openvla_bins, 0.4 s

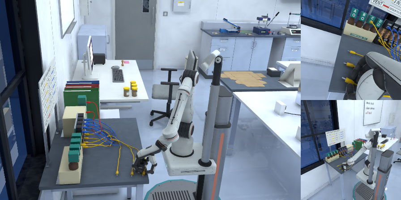R -40 441 1774, -8 98 17, -98 -11 15, 4, tips 24 48 154, 25 86 156, 9 62 105, -14 57 94, -31 56 85. Base. Camera 1109, 4 -92 -40

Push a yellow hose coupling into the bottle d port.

128 128 128 128 128 128 0 129 132 127 129 124 129 128 128 128 128 128 128 128 128 128 128 128 128
